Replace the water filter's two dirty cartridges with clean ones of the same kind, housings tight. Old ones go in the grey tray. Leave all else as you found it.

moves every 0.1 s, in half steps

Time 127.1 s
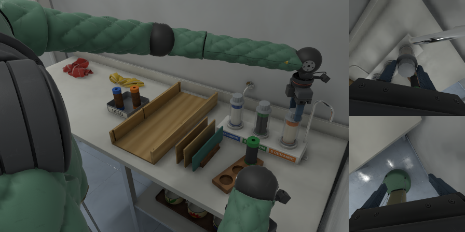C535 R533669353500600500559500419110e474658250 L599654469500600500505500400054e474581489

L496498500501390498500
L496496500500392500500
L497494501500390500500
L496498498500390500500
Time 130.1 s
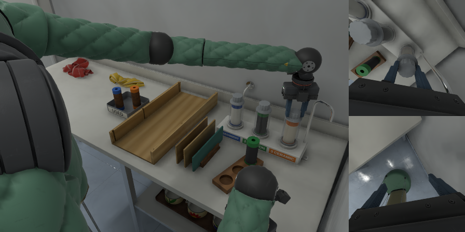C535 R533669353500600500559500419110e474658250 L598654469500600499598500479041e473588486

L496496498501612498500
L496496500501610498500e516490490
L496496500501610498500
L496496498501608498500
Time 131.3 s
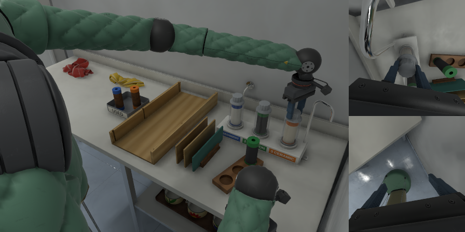C535 R533669353500600500559500419110e474658250 L598654469500600500409500458041e474577490

L497496496500610500500
L497496496500612500500
L496496495500610500500
L495496497500608500500e513502484
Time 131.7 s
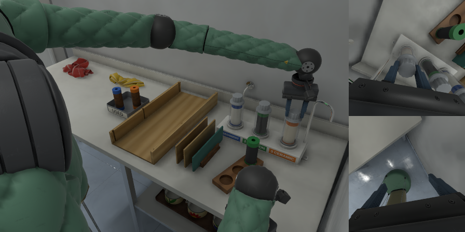C535 R533669353500600500559500419110e474658250 L599654469500600500408500539041e475574490

L495496497500610500500
L495496497500608500500
L495496497500610500500
L495496497500604500513
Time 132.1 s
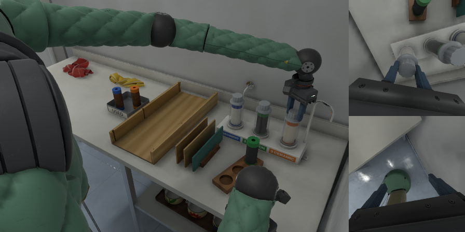C535 R533669352500600500559500419110e474658250 L599655469500600500466500594041e475573491

L495496497500564500500
L496496498500522500500
L497496501
L497496501500492500500
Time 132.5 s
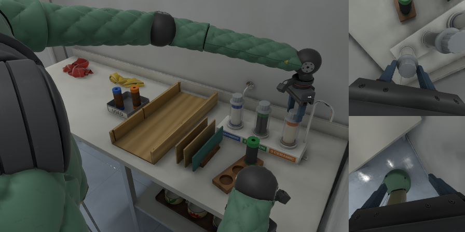C535 R533669352500600500559500419110e474658250 L598654469500600500484500599054e476572491

L497496501500456500500
L497498501500416500500
L496498500500396500500
L496496500500392500500
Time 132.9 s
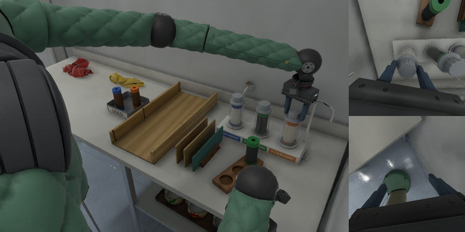C535 R533669353500600500559500419110e474658250 L598655469500600500429500570054e475573490

L496496500500394500500
L496496500501396498500
L496496500501394498500e507520483
L497496501500394500500
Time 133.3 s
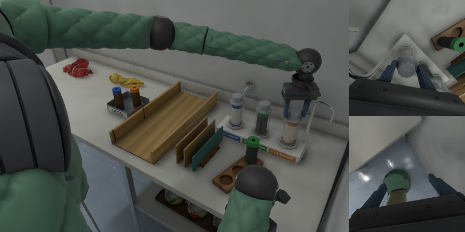C535 R533669352500600500559500419110e474658250 L598654469500600500400500499054e475575490

L497498501500396500500
L498496499500392500500
L496498500500394500500
L496498500501400498500
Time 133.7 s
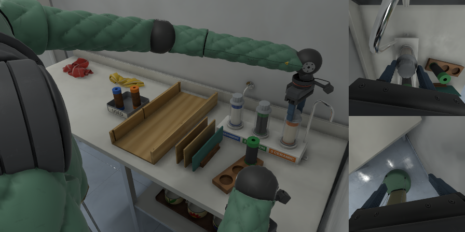C535 R533669352500600500559500419110e474658250 L599655469500600500431500427054e475578489

L496496500501440498500
L496496500500480500500
hold
L497496501500500500460
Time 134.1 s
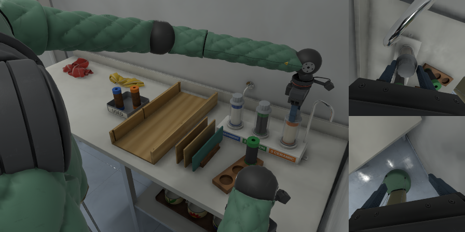C535 R533669353500600500559500419110e474658250 L598655469500600500445500416054e474579489

L497496501500500500460
L496496500501500498460
L495496497501500498490
L496496498500508500490
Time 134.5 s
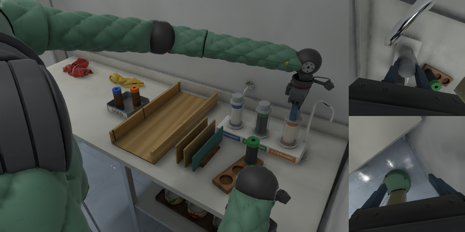C535 R533669353500600500559500419110e474658250 L599655469500600500445500416041e474579489

L495496497500540500490
L495496497500574500500
L496496498500590500500
L496496498500596500500
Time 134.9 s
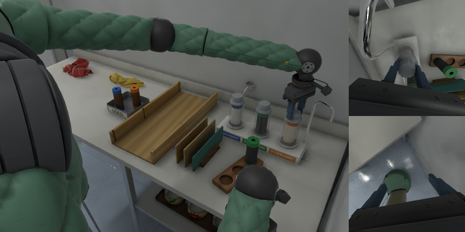C535 R533669353500600500559500419110e474658250 L599655469500600500409500457041e474577490

L496496498500594500500
L496496498500594500500e514502482
L496496498500594500500
L496496498500596500500
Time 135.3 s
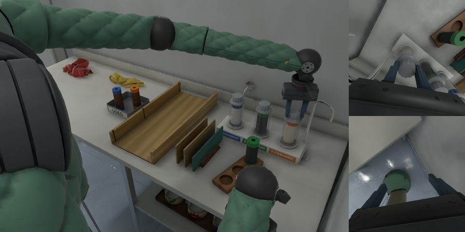C535 R533669353500600500559500419110e474658250 L599655469500600500404500527041e475576490

L496496498500594500500
L496496498500592500500
L496496498500578500500
L496496498500564500500
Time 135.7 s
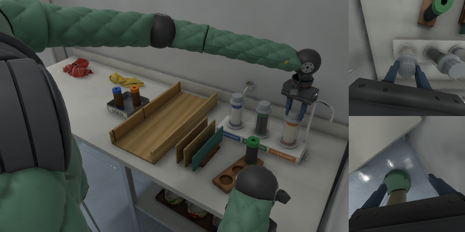C535 R533669353500600500559500419110e474658250 L598655469500600500438500578041e475574490

L496496498500558500500
L496496498500552500500
L496496498500532500500
L496496498500514500500
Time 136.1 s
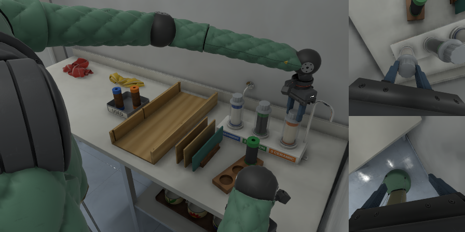C535 R533669353500600500559500419110e474658250 L598655469500600500462500593041e475573491

hold
hold
L496496498500502500513
hold
